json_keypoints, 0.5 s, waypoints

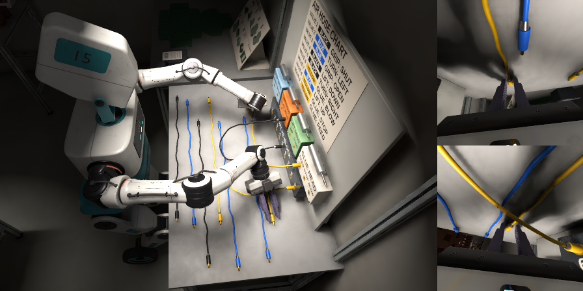R 620 -287 17, 23 -67 -71, 95 32 0, 28. L 615 328 17, 0 71 -71, -100 -1 0, 19. Base. Camera 374 -655 1037, 6 58 -82, 100 -10 0
{"right": {"points": [592.9, -206.6, 101.7, 597.0, -294.8, 16.9, 642.8, -279.6, 17.1]}, "left": {"points": [616.1, 243.2, 101.7, 595.8, 328.0, 17.0, 635.2, 328.3, 17.0]}, "base": [0.0, 0.0, 0.000]}

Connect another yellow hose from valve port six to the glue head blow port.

{"right": {"points": [593.0, -206.8, 99.9, 610.3, -290.4, 15.0, 629.6, -284.0, 15.0]}, "left": {"points": [616.4, 243.3, 100.9, 605.8, 328.1, 16.0, 626.0, 328.2, 16.0]}, "base": [-0.1, 0.1, 0.000]}
